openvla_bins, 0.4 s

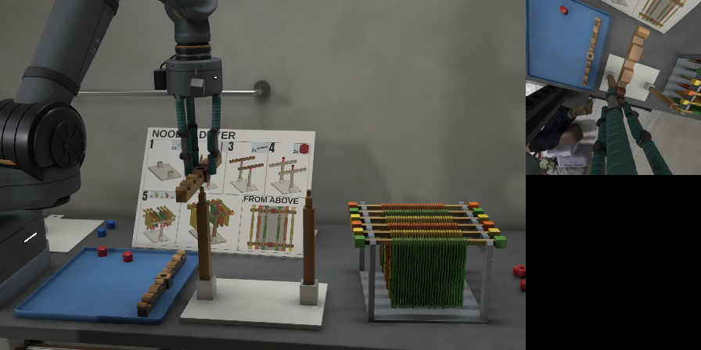R -119 -15 1241, 2 96 26, 63 -22 75, 34. Base. Camera 581, -2 -97 -26

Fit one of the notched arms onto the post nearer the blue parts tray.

128 143 131 129 128 127 0 128 128 128
